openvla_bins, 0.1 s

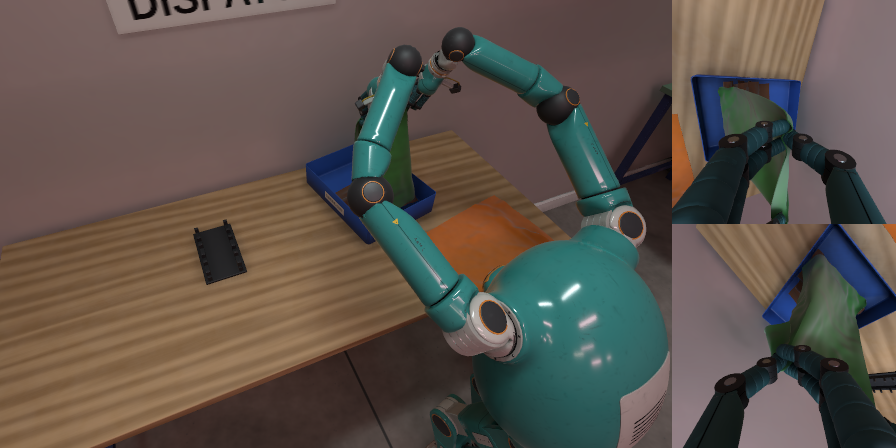R 208 -342 1148, -29 28 92, -25 90 -35, 0, tips 0 -5 146, 12 0 145, -12 6 149. L 79 -277 1087, -28 27 92, -50 -86 10, 0, tips 0 6 145, 12 -2 146, -12 -3 147. Base. Camera 977, 1 -69 -72

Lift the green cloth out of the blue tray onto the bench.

128 128 128 128 128 127 0 128 128 128 128 128 128 128 128 128 128 127 127 127 128 130 0 128 128 128 128 128 128 128 128 128 128 128 128
